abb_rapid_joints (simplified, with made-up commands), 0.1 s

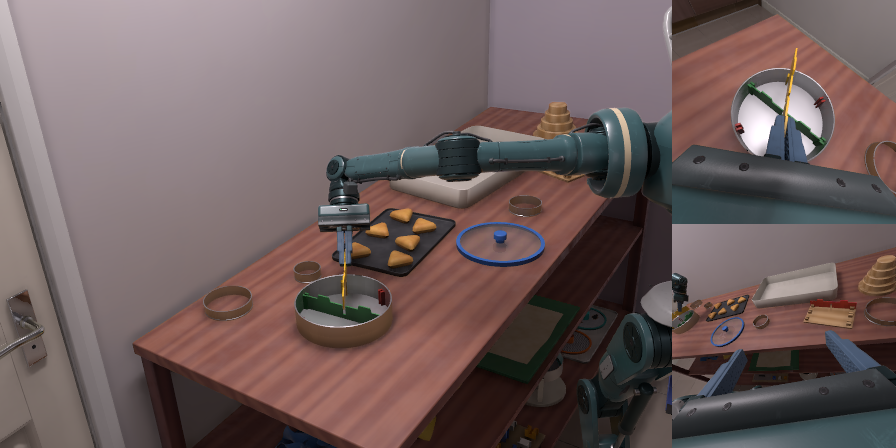R joints 51 59 -31 120 -75 59 -14, 444 -132 270, 32 83 -45, 91 -40 -9, 110. L joints 61 105 -87 59 -106 103 130, 18 769 115, -73 3 -69, 3 100 0, 2. Torso joints 395. Base. Camera -1321 725 864, 90 4 -44, 1 -100 -7
T_ROB_R: MoveAbsJ [51.0,59.4,-31.5,119.9,-75.2,59.2,-14.1], v10, fine, tool0;
T_ROB_R: g_MoveTo 110.0;
T_ROB_L: MoveAbsJ [61.0,105.4,-87.3,59.2,-105.5,103.2,130.3], v10, fine, tool0;
T_ROB_L: g_MoveTo 2.3;
Set_torso [395.1];
Set_base [0.0,0.0,0.0];

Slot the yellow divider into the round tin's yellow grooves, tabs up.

T_ROB_L: MoveAbsJ [60.5,103.0,-90.8,55.0,-103.1,100.6,130.5], v200, fine, tool0;
T_ROB_L: g_MoveTo 3.1;
Set_base [0.1,-0.3,0.0];
